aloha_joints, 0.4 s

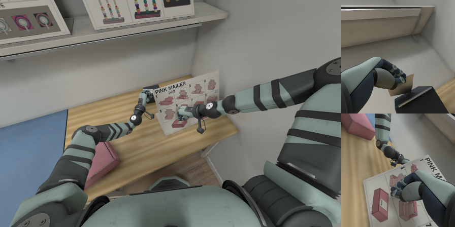R joints 131 36 21 127 -6 10 -74, 443 -97 151, 11 15 -98, 57 80 18, 0, tips 12 35 104, 18 43 105, 3 41 105, -10 42 102. L joints 69 20 48 61 -65 29 -76, 672 67 129, 78 -49 -38, -48 -8 -88, 0, tips 13 -34 104, 20 -40 105, 3 -46 105, -11 -51 102. Torso joints 772. Base. Head -6 55. Camera 126 -8 674, 57 -6 -82, -10 -99 0
[1.205, 0.347, 0.846, 1.062, -1.135, 0.511, -1.328, 0.00, 0.013, -0.034, 0.104, 0.020, -0.040, 0.105, 0.003, -0.046, 0.105, -0.011, -0.051, 0.102, 2.291, 0.624, 0.374, 2.213, -0.100, 0.174, -1.286, 0.00, 0.012, 0.035, 0.104, 0.018, 0.043, 0.105, 0.003, 0.041, 0.105, -0.010, 0.042, 0.102, 0.772, 0.000, 0.000, 0.000, -0.103, 0.961]

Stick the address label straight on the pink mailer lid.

[1.371, 0.585, 0.798, 1.428, -1.199, 0.475, -1.457, 0.00, 0.015, -0.044, 0.101, 0.016, -0.030, 0.101, 0.003, -0.043, 0.104, -0.011, -0.051, 0.101, 2.289, 0.623, 0.374, 2.212, -0.101, 0.175, -1.286, 0.00, 0.013, 0.039, 0.103, 0.018, 0.040, 0.105, 0.003, 0.040, 0.105, -0.010, 0.043, 0.102, 0.772, 0.000, 0.000, 0.000, -0.103, 0.961]
